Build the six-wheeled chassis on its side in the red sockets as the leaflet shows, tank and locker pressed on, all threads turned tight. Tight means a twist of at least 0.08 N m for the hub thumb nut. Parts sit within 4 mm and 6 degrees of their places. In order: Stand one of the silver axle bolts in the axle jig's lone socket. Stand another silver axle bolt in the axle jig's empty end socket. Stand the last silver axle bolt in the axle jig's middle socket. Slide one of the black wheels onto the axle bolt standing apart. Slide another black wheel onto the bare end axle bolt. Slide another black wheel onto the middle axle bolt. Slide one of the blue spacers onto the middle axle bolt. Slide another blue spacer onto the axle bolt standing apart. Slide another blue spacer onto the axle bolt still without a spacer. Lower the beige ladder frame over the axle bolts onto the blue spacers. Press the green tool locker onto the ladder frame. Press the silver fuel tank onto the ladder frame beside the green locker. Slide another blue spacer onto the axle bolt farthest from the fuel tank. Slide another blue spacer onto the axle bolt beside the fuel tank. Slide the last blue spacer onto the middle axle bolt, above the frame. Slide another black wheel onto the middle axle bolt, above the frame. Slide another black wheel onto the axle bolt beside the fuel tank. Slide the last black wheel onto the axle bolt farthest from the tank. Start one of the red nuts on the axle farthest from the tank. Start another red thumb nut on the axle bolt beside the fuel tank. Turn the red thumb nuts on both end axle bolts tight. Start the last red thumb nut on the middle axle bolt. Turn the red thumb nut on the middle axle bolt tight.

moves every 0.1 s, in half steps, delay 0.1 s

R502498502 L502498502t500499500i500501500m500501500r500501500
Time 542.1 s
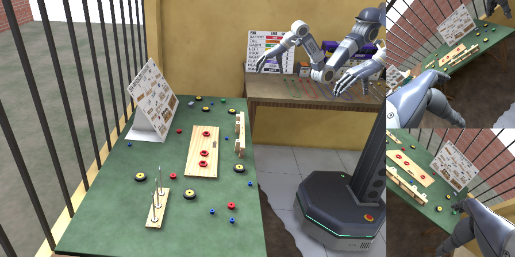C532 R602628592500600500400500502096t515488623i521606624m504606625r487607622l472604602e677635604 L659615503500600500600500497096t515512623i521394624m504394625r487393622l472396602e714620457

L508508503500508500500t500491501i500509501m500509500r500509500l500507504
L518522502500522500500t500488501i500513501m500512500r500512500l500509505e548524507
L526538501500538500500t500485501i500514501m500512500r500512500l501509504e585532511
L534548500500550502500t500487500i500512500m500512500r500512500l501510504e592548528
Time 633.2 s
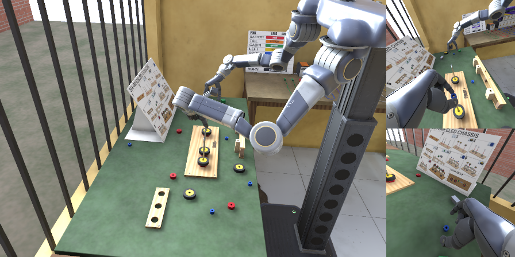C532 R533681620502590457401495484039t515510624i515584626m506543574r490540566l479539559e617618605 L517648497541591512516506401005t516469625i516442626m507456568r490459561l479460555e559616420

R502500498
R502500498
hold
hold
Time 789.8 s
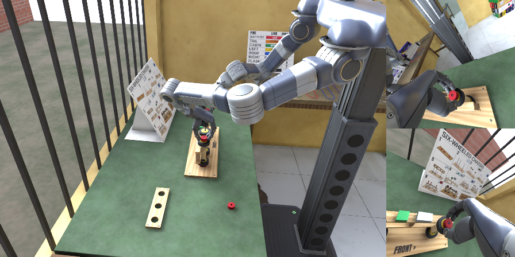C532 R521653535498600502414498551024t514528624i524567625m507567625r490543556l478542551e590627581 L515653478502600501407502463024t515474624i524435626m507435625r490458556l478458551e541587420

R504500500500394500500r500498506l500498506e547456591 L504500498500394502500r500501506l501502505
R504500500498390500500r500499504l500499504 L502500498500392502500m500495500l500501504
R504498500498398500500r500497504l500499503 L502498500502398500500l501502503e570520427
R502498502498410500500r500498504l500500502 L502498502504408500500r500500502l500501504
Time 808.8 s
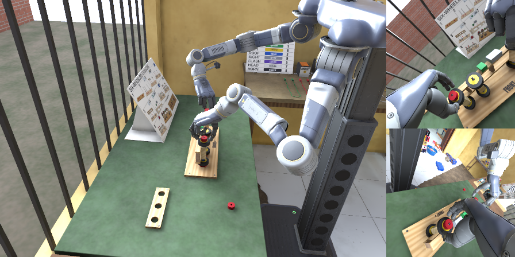C532 R522653536501600498549497413038t515520624i524573625m507574625r490540566l478538559e569593597 L515653479498600501599502484039t515480625i524426626m507427626r490460566l479461559e575618403

R502498500502420500500 L506502499498418500500
R502498500502446500500 L506502499496446500500
R502500500502476500500 L506502499496476500500
R504500500 L504500500498494500500
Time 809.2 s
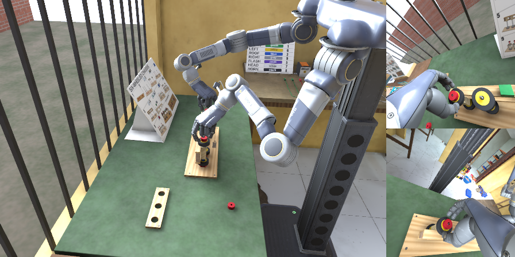C532 R521653535503600498590497457038t515520624i524573625m507574625r490540566l478538559e557589584 L516653478497600499589503545039t515480625i524426626m507427626r490460566l479461559e570625421

Re496492498 L502500500
hold
hold
hold
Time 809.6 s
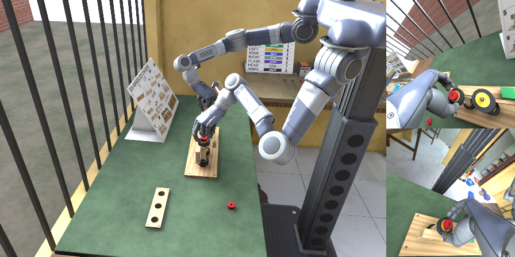C532 R522653536503600499591497459038t515520624i524573625m507574625r490540566l478538559e556587583 L516653478497600498588503547039t515480625i524426626m507427626r490460566l479461559e569625422

R502498500t500507500i500493500m500493500 L502498500t500492500i500510500m500508500
R502496500t500511500i500489500m500488500 Lt500487500i500513500m500513500
R502498500t500511500i500489500m500489500 Lt500496499i499504499m500503499
R502500500500504502500t500503499i500499499m499499499l501501500 L502500500500504500500t500493499i499504499m499503499r500500499l500499500e497494494
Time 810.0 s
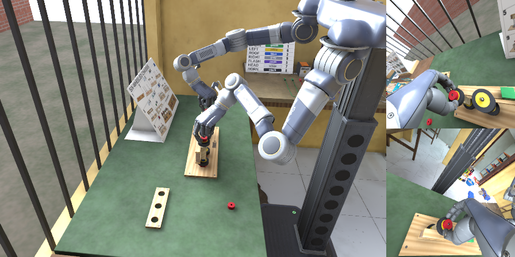C532 R521653536503600499591497459022t515528624i524565625m507565625r490540566l478538559e556587583 L516653479498600498588503547022t515472625i524436626m507436626r490460566l479461559e569625422

R502500500500524502500t501507498i499498499m499498498r500500498l501501498 L502500498500526500500t501489497i499506498m499505498r500500497l501499498e505492472
R504500500500552500500t501513496i499496498m499496497r500500497 L502498498500552500500t501486497i499509498m500508498
R504500500498580500500m500494498l501500497e550524561 L502498498500580500500t501491498i499506499m500504499r500500497l501500497e530478421
R504500500498600500500t501506498i499496499m500496499r500500497 L502498500500600500500r500500497
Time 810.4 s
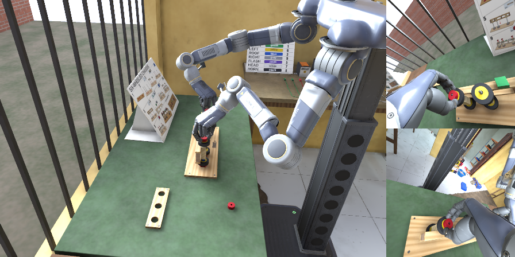C532 R521653536502600499576498435019t515530624i524565625m506565624r490540563l479539557e559589588 L516653479498600499598503520019t515471624i524437625m506436625r490460563l479460557e571624416

R504498500500608500500t501507498r500500497l500500498e585530575 L504500498500608498500t501489497i499506498m500504498l500500498e520434400
R502498500500606500500t502508498i499495499m500495499r500500497l500500498 L504500498502608498500t500487496m500505498r500500497l500500498
R502500500498594502500t502510498r500500497l500500498e579520552 L502500498502594498500i499507498l500500498
R502498500498582502500t502511497m500495498l500501498 L502500498502582500500r500499497l500499498
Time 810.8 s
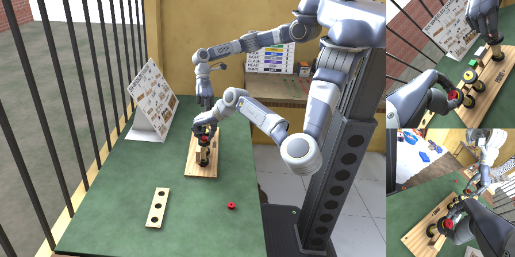C532 R522653536501600498506498400020t515530624i523564625m506564625r490540560l479539554e577595604 L516654478498600500582501443019t515470624i524436625m506436625r490460560l479461554e575611395

R502498500500576500500t501512497i499494499m500495498r500501497l500501498 L500500498502576500500l500499498
R502500498500574500500m500494498l500501498 L498500498502574498500l500499498
R504500498500574500500e543524508 L498498500500572498500r499499499
R504500500500574500500r499501499l500501499 L500498500502574500500
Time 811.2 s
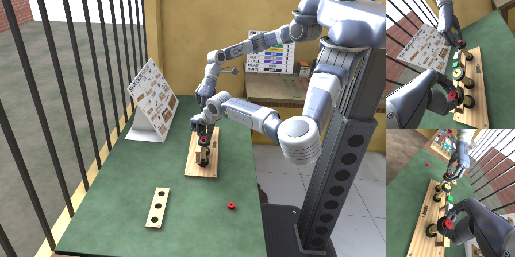C532 R522653536499600498450498413019t514530624i523564625m506564625r490541557l479541552e589597611 L516654478499600501538502407019t515470624i524436626m506436625r490459557l478459552e569595389

R502500500500576500500 L502498502502576500500
R502500498500576500500e525560470 L502498502500578500500r500499499l500499499
R502500500500582502500t502512497r500502499 L500500500500584500500
R500500500502596500500 L500500500500596500500
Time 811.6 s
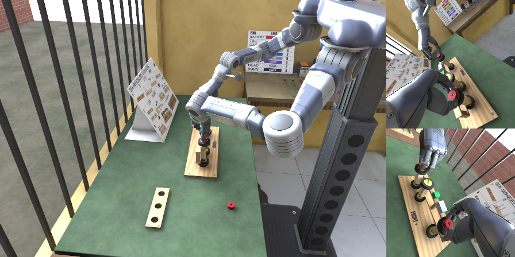C532 R522653535498600498411498455019t514530624i523564625m506564625r490542556l478541551e597607608 L516653478501600502479502402019t515470624i524436626m506436625r490458556l478459551e561594395

R500498500502608500500e475576411 L502498500500606500500e423476587
R500500500502612500500 L502498500500610500500
R502500500502604500500e445538410 L500498502498602500500e440470596
R506500501502584500500 L502498502498582500500
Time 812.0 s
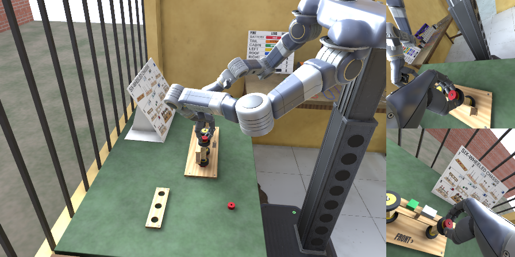C532 R521653535497600500406498533019t514530624i523564625m506564625r490543556l478541551e594624590 L516654478502600502415503447019t515470624i524436626m506436625r490458556l478458551e546591413

R506500501502558500500 L504498500500556500500
R504498500502528498500 L504498498500526500500
Rt502508499i500496499m500496499 L502498498498508502500
hold
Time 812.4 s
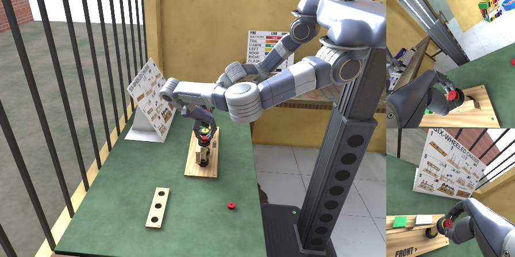C532 R522653535498600502424497564019t514530624i523564625m506564625r490543556l478541551e587627579 L516653478503600501402503479019t515470624i524436626m506436625r490458556l478458551e540587425

Rt502508498
R502500500
Rt501505499i499498499m500498499 Lt500493498i499504499m500503499
R502498500t500501500i500499500m500499500 L502496500t500499500i500501500m500501500
R502498500500490500500t500499500i500501500m500501500 L502496500500490500500t500501500i500499500m500499500
R502498500500466500500t500498500i500503500m500503500e519496530 L504496500500466500500t500502500i500497500m500497500e509502471
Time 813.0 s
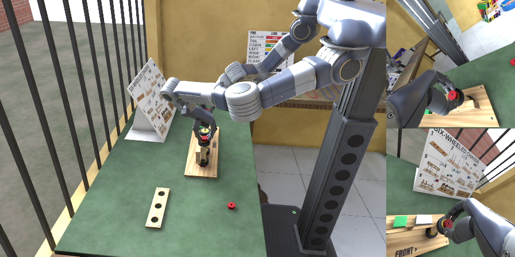C532 R522653535498600502423497564021t515529624i524564625m506565625r490543556l478541551e586626579 L516653478503600500402503479020t515471624i524436626m506436625r490458556l478458551e540587425

R504498500500440500500t500497500i500504500m500504500 L504498498500438500500t500503500i500496500m500496500
R504498500500414500500t500494500i500506500m500506500r500499501l500499501e550476578 L502498498500414502500t500506500i500493500m500494500r500501501l500501501e542522422
R504498500500396500500t500493500i500506500m500506500r500499502l501498503 L504500498500398502500t500506500i500493500m500494500r500503503
R504500500498390500500r500498506l501498505e536436596 L504500498502392500500t500505500m500495500r500502506l501502505e570526409
